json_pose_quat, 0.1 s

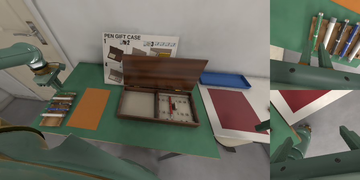R 429 -387 153, 0 0 -100, 0 -100 0, 110. L 321 554 77, 0 0 -100, -93 -36 0, 16. Base. Head 23 52. Camera 159 29 507, 57 24 -79, 39 -92 0
{"right": {"position": [0.429, -0.387, 0.153], "rotation": [0.001, 1.000, 0.000, 0.000], "gripper": 0.110}, "left": {"position": [0.321, 0.554, 0.077], "rotation": [0.001, -0.825, 0.564, 0.003], "gripper": 0.016}, "base": [0.000, 0.000, 0.000], "head": [0.400, 0.908]}

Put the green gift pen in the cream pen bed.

{"left": {"position": [0.320, 0.553, 0.067], "rotation": [0.001, -0.826, 0.564, 0.004], "gripper": 0.026}}
